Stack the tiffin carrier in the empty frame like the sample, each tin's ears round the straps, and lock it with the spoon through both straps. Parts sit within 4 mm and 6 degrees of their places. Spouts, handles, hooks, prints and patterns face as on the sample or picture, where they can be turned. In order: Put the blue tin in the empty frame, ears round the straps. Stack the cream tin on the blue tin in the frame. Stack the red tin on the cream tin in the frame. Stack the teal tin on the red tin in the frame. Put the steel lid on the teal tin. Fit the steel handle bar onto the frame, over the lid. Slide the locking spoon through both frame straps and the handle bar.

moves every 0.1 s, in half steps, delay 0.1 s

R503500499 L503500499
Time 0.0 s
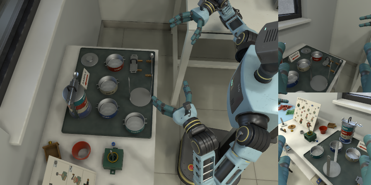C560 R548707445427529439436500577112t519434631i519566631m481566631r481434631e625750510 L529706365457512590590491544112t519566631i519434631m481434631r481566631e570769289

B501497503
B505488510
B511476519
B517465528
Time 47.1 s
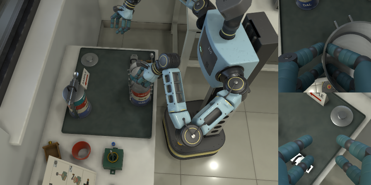C560 R471756496454582466440500580034t519475631i519525631m481525631r481474631e552738560 L500754410445583511520500598000t518507629i519495630m481495630r481508630e551741338

L504594500
L505590498
L505578498
L505558498
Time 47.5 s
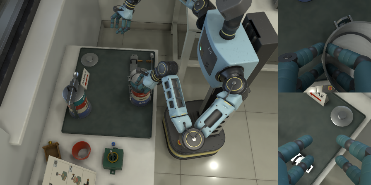C560 R471756496454582466440500580034t519475631i519525631m481525631r481474631e552738560 L500767410446583511520501598000t518507629i519495630m481495630r481508630e554746336

L503538499
L503522499
Lt501480489i500532475m500532475r500468477
Lt501482490i500530478m500530478r500471480
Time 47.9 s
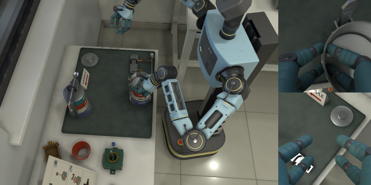C560 R471756496454582466440500580034t519475631i519525631m481525631r481474631e552738560 L500773410446583511521501598000t518507629i519495630m481495630r481508630e556749335

Lt501485493i500525484m500525484r500475485
Lt500495498i500509496m500509496r500491496
Lt500501500i500499500m500499500r500501500
Lt500503500i500497500m500497500r500503500
Lt500504500i500495500m500495500r500505500
Lt500508500i500490499m500490499r500507500
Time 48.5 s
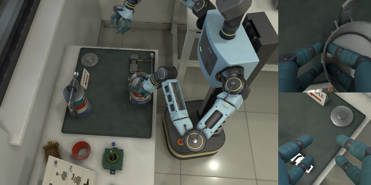C560 R471756496454582466440500580034t519475631i519525631m481525631r481474631e552738560 L500774410446583511521501598002t518510630i519492631m481493631r481510630e557749335

Lt500508501i500491500m500491500r500507501
Lt500504501i500494500r500504501
hold
hold
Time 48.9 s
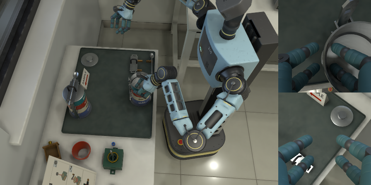C560 R471756496454582466440500580034t519475631i519525631m481525631r481474631e552738560 L500774410446583511521501598018t518517631i519483631m481483631r481516631e557749335

L503486499
L503468499r500502500
L503438499r500501500
L503412499
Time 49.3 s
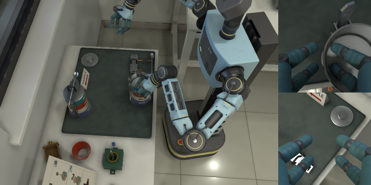C560 R471756496454582466440500580034t519475631i519525631m481525631r481474631e552738560 L500769410446583511521501598018t518517631i519483631m481483631r481517631e555748335

L503396499
L503392499
L503406499
L503428499
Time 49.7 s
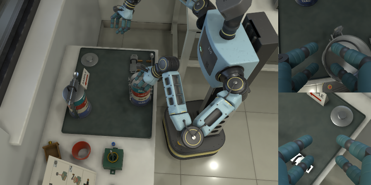C560 R471756496454582466440500580034t519475631i519525631m481525631r481474631e552738560 L500753410446583511521501598018t518517631i519483631m481483631r481517631e550741338

L503456499
Le495482502
hold
hold
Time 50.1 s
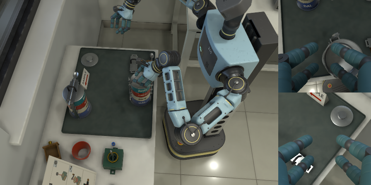C560 R471756496454582466440500580034t519475631i519525631m481525631r481474631e552738560 L500748410446583511521501598018t518517631i519483631m481483631r481517631e549738339

hold
hold
B503501500
B512503500
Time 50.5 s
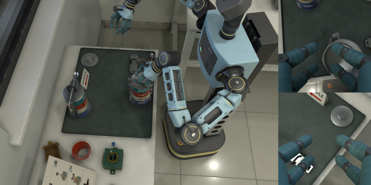C560 R471756496454582466440500580034t519475631i519525631m481525631r481474631e552738560 L500748410446583511521501598018t518517631i519483631m481483631r481517631e549737338

B525506500
R494502495500500500500 B537508500
B544510500
B547510500
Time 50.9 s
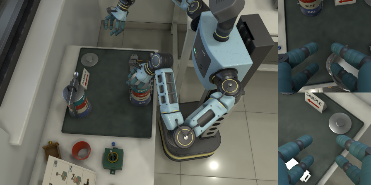C560 R460756492454582466440500580034t519475631i519525631m481525631r481474631e543738556 L490748406445583511521501598018t518517631i519483631m481483631r481517631e540737335

B544510500
B538508500
B527506500
B514503500
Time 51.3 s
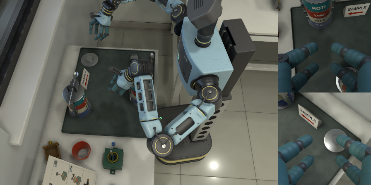C560 R440756484454582466440500580034t519475631i519525631m481525631r481474631e523738549 L470748398446583511521500598018t518517631i519483631m481483631r481517631e520737327

hold
hold
R506498501
hold
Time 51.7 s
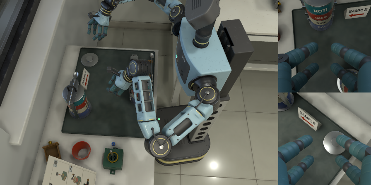C560 R441756485454582466440500580034t519475631i519525631m481525631r481474631e522738548 L471748398445583511521501598018t518517631i519483631m481483631r481517631e519737327

hold
hold
hold
hold
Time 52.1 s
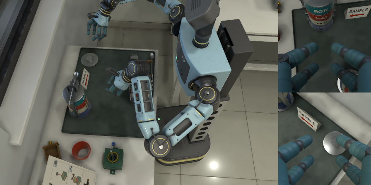C560 R440756484454582466440500580034t519475631i519525631m481525631r481474631e522738548 L470748398446583511521501598018t518517631i519483631m481483631r481517631e519737327

R500510500504504497500 L499502484500504500500
R489526499506508492500 L491506464500508500500
R478552500511514483500 L480514432502514501500
R470574498516520477500 L471520405501522503500
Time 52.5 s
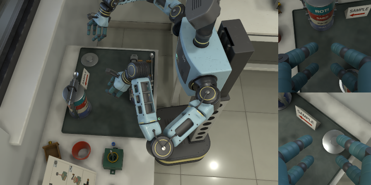C560 R440759485455584468442500582034t519475631i519525631m481525631r481474631e521739547 L469749395446583512523501597018t518517631i519483631m481483631r481517631e520737325

R464590500519524471500 L466524383501526503500
R462598501520526468500 L462526372501530503500
R458604504521528466500 L463524371501530503500
R458606504520528463500 L464524378501528503500
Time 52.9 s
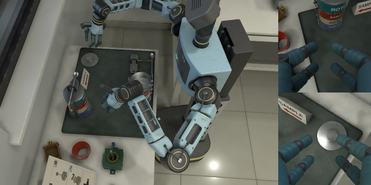C560 R433775486468593483455501589034t519475631i519525631m481525631r481474631e510746537 L463753375448583522539500592018t518517631i519483631m481483631r481517631e538739312

R457608506518528464500 L470518398501524503500
R462604506517526466500 L478514422501518503500
R471590506512522475500 L487508454
R482570505509514482500
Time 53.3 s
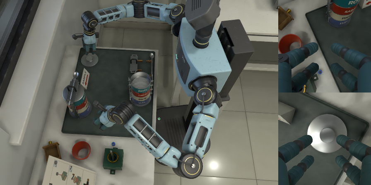C560 R426792487486599495468500595034t519475631i519525631m481525631r481474631e501750526 L458756361450582528549500587018t518517631i519483631m481483631r481517631e546738308

R492542503
R499522502 L503498499499500502500
hold
hold
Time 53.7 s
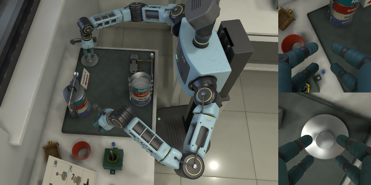C560 R425798487490599497471500596034t519475631i519525631m481525631r481474631e499751523 L458756360450582529550500587018t518517631i519483631m481483631r481517631e547738307

hold
hold
R500510500
R500522500500502500500
R500538500
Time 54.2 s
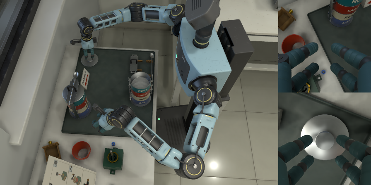C560 R425799487490599497471500596034t519475631i519525631m481525631r481474631e499751523 L458756360450582528550500587018t518517631i519483631m481483631r481517631e547738307

R502546501i500499500r500501500
R502546501t500503499i500494498m500495499r500507498
R502538501t500502501i500498500m500498501r500502500
Rt500504500i500493499m500493499r500508498
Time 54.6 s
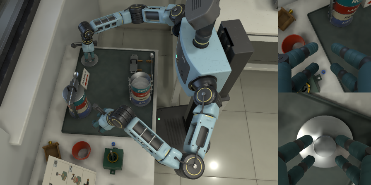C560 R425806487490599497472500596029t519477630i519522630m481523630r481478631e500754521 L458756360450582529550500587018t518517631i519483631m481483631r481517631e547738307

R502510501t500500501i500501501m500500501r500499501
hold
Rt500504501i500497501m500496501r500503501
Rt500505500r500505500
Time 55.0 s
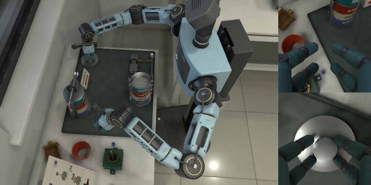C560 R425808487490599497472500596028t519477631i519522631m481522631r481479631e500754521 L458756360450582529550500587018t518517631i519483631m481483631r481517631e547738307

Rt500506500i500495500m500495500
Rt500506500i500494500m500499500r500501500
Rt500506500i500499500
Rt500502499i500496498m500494498r500505498
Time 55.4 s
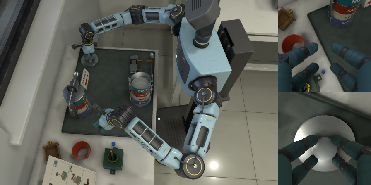C560 R425808487490599497472500596017t519484632i519517632m481520632r481481632e500754521 L458756360450582529550500587018t518517631i519483631m481483631r481517631e547738307

Rt500506497i500489495m500486495r500513495
Rt499508496i500485494m500483494r500516494
hold
Ri500489496m500485494r500514495
Rt499507497i500487495m500484494r500515494
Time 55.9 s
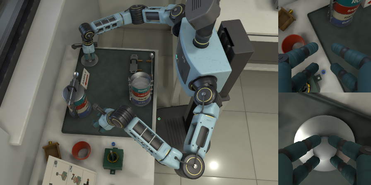C560 R425807487490599497472500596009t519488630i519512630m481515630r481485630e500754521 L458756360450582529550500587018t518517631i519483631m481483631r481517631e547738307

Rt499508496i500485493m500483493r500517493
Rt499509496m500482492r500518492
Rm500483493r500517493
Rr500517493
R503492499
R503476499
R509446495
R516412490500498500500t499505498i500490496m500490496r500510496
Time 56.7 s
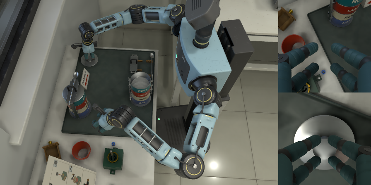C560 R425806487490599497472500596008t519488629i519512630m481513630r481486630e500754521 L458756360450582529550500587018t518517631i519483631m481483631r481517631e547738307

R531390477500494500500
R548382461501492498500t499506497i500489495m500488495r500512495
R568388444501488498500t499507497i500487494m500486494r500514494
R583402431502486496500t499509496i500485493m500485493r500516493
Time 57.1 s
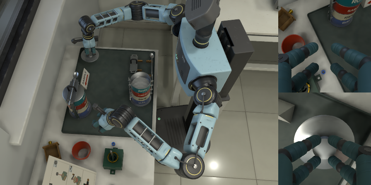C560 R431787481490599497468499595008t519488629i519512630m481513630r481486630e499748524 L458756360450582529550500587018t518517631i519483631m481483631r481517631e547738307

R596414422502484496500e491468505
R600422418501484494500e487452505
R603426417501484494500e483438503
R605428418501484494500e479430497
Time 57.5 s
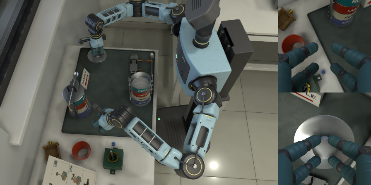C560 R444776470491600498461499592008t519488629i519512630m481513630r481486630e499745525 L458756360450582529550500587018t518517631i519483631m481483631r481517631e547738307

R606428416501484494500e477422489
R606428416501484494500e475418479
R604428415501484494500e476412472 Le497498501
R604428415501482494500e477404464
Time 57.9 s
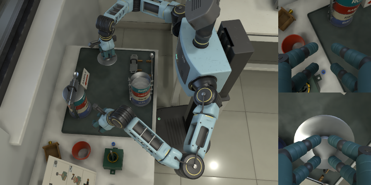C560 R460764457493600498453499588008t519488629i519512630m481513630r481486630e495733525 L458756360450582529550500587018t518517631i519483631m481483631r481517631e547739307

R606430416501484494500e476414453
R607432414503484495500e477418442
R609442413503484495500e479424434
R611456410503482495500e479436421
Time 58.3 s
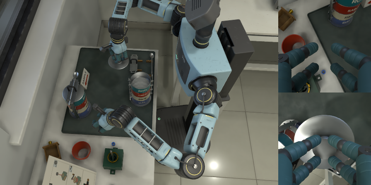C560 R478752441496600499444499583008t519488629i519512630m481513630r481486630e491716515 L458756360450582528550500587018t518517631i519483631m481483631r481517631e547738307

R613474411503482495500
R611494410503482495500
R600506420500484496500
R580514437500488496500
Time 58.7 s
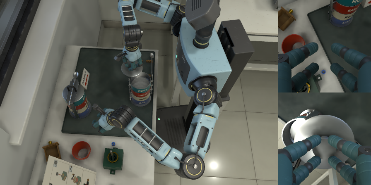C560 R493750428498600500438498578008t519488629i519512630m481513630r481486630e488710505 L458756360450582528550500587018t518517631i519483631m481483631r481517631e547738307

R554512458499492497500
hold
R515502492
R506500501
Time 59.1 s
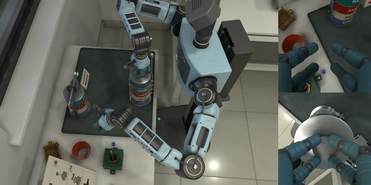C560 R502751421499600500434499575008t519488629i519512630m481513630r481486630e486709495 L458756360450582529550500587018t518517631i519483631m481483631r481517631e547738307

hold
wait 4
R502500505
hold
hold
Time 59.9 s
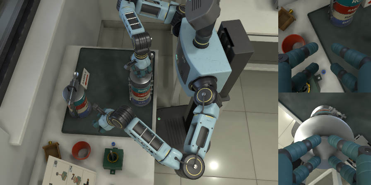C560 R502752421499600500434500575008t519488629i519512630m481513630r481486630e486710495 L458756360450582529550500587018t518517631i519483631m481483631r481517631e547738307

hold
hold
R503508504497498501500
R503518504496498503500
R502532505
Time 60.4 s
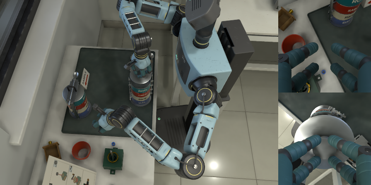C560 R502752422499600500434500575008t519488629i519512630m481513630r481486630e486710496 L458756360450582529550500587018t518517631i519483631m481483631r481517631e547738307

R503544504496500503500
R503548504
R503548504
R501540503
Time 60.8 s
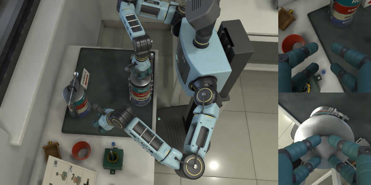C560 R502759422498600498434500575008t519488629i519512630m481513630r481486630e486714497 L458756360450582529550500587018t518517631i519483631m481483631r481517631e547738307

R503530504
R502518501
Rt499505498i500490496m500490496r500510496
hold
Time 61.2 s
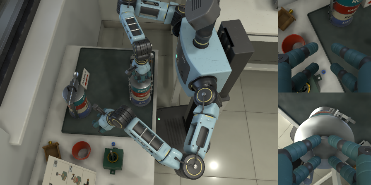C560 R502764422498600498433500575008t519488629i519512630m481513629r481486630e485716497 L458756360450582529550500587018t518517631i519483631m481483631r481517631e547738307

Ri500491496
Rt499501499i500495498m500495498r500506498
Rt499494501i500504500m500504500r500498500
Rt499490502i500510502m500510502r500492502
Rt499490502i500512502m500511502r500491502
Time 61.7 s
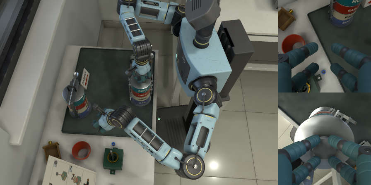C560 R502764422498600498433500575012t519485630i519513629m481514629r481485630e485716497 L458756360450582529550500587018t518517631i519483631m481483631r481517631e547738307

Rt500491501i500511501m500511502r500490501
Rt500497500i500506500m500505500r500495500
Ri500501500m500501500r500498500
Rt500501500
Rt500501500r500501500
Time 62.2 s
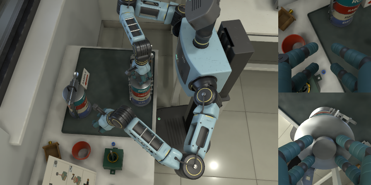C560 R502764422498600498433500575031t519477631i519523631m481523631r481476631e485716497 L458756360450582529550500587018t518517631i519483631m481483631r481517631e547738307

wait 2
R503484504
R503466504
R503440504
R503422504
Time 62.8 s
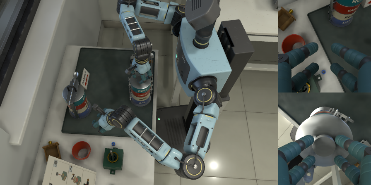C560 R502760422498600498434500575030t519477631i519523631m481523631r481477631e486714497 L458756360450582529550500587018t518517631i519483631m481483631r481517631e547738307

R502422501
R502434501
R502458501
hold
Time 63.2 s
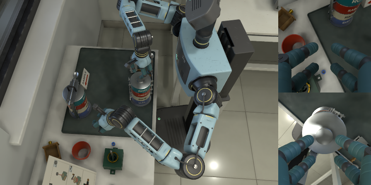C560 R502750422498600498434500575030t519477631i519523631m481523631r481477631e487710496 L458756360450582529550500587018t518517631i519483631m481483631r481517631e547738307

R503492504
hold
hold
hold
B496500500
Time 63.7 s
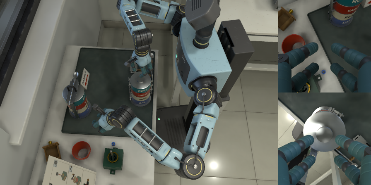C560 R502748422498600498433500575030t519477631i519523631m481523631r481477631e487709496 L458756360450582529550500587018t518517631i519483631m481483631r481517631e547738307

B486499500
B471497500
B457495501
B447494501
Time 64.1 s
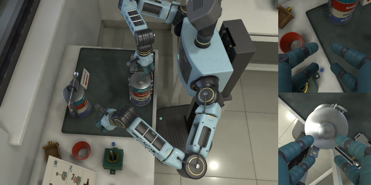C560 R509749423499600498433500575030t519477631i519523631m481523631r481477631e497708499 L464757362450582529550500587018t518517631i519483631m481483631r481517631e558738310

B443494501
B444494500
B450495500
B460496500
